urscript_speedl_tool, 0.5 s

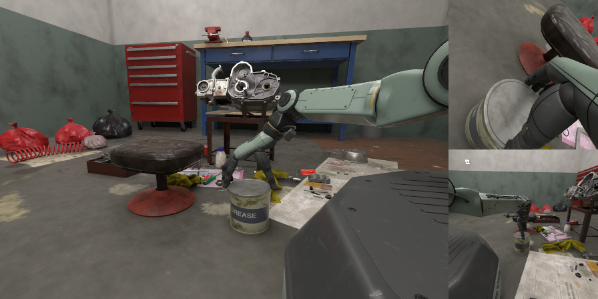R 77 251 622, 6 100 6, -97 4 26, 115, tips 19 -16 146, 27 129 147, 5 128 149, -16 123 145. Camera 380, 0 22 97, 100 0 0

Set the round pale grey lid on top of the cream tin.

speedl(in_tool([0.001, -0.011, 0.006, -0.04, 0.00, 0.00]), a=5)
rq_move(10)
set_thumb([0.000, 0.000, 0.000])
set_index([0.000, 0.000, 0.000])
set_middle([0.000, 0.000, 0.000])
set_ring([0.000, 0.000, 0.000])
